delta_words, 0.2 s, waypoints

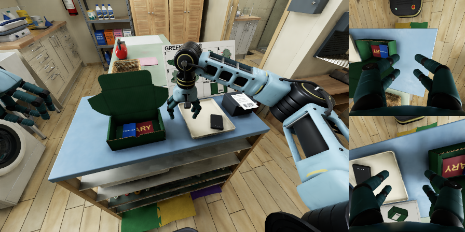R 35 356 385, -2 100 5, -100 -1 -4, 70, tips 18 -43 130, 19 43 131, -19 43 131, -19 -43 131. L -375 249 265, 26 96 6, -93 27 -24, 29, tips 19 23 131, 19 -22 131, -19 -23 131, -19 22 131. Base. Camera 1350, 0 70 72, 100 0 0

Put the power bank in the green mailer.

R right 73 down 2 away 15 tipnear 2 cw 4 tipright 1 open 1t500501500i500500500m500500500r500500500 L right 0 open 1i500500500m500500500r500500500 B500500500
